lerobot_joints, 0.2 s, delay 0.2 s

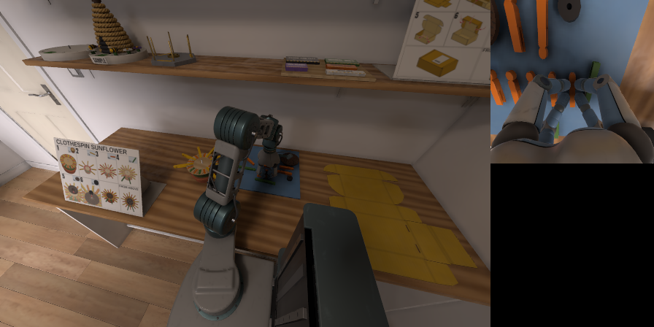R joints 77 32 20 107 0 52 -157, -32 -513 38, 0 0 -100, 68 73 0, 18, tips 0 -18 158, 19 0 158, 0 19 157, -20 0 157. Torso joints 500. Base. Head -78 44. Camera -43 82 676, 15 -70 -69, -98 -21 0
{"j1.pos": 77.3, "j2.pos": 32.5, "j3.pos": 20.1, "j4.pos": 107.3, "j5.pos": 0.4, "j6.pos": 52.4, "j7.pos": -157.0, "grip.pos": 11, "thumb_x.pos": 0.0, "thumb_y.pos": -17.7, "thumb_z.pos": 157.5, "index_x.pos": 19.0, "index_y.pos": 0.0, "index_z.pos": 157.6, "middle_x.pos": 0.0, "middle_y.pos": 19.4, "middle_z.pos": 157.2, "ring_x.pos": -19.9, "ring_y.pos": 0.0, "ring_z.pos": 157.2, "t1.pos": 499.8, "forward.pos": 0.0, "left.pos": 0.0, "turn_left.pos": 0.0, "pan.pos": -78.0, "tilt.pos": 44.0}

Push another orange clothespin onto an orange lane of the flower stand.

{"j1.pos": 77.3, "j2.pos": 32.4, "j3.pos": 20.4, "j4.pos": 107.2, "j5.pos": 0.4, "j6.pos": 52.3, "j7.pos": -156.9, "grip.pos": 2, "thumb_x.pos": 0.0, "thumb_y.pos": -8.5, "thumb_z.pos": 157.5, "index_x.pos": 10.7, "index_y.pos": 0.0, "index_z.pos": 157.7, "middle_x.pos": 0.0, "middle_y.pos": 11.7, "middle_z.pos": 157.3, "ring_x.pos": -13.6, "ring_y.pos": 0.0, "ring_z.pos": 157.2, "t1.pos": 499.8, "forward.pos": 0.0, "left.pos": 0.0, "turn_left.pos": 0.0, "pan.pos": -77.9, "tilt.pos": 44.0}
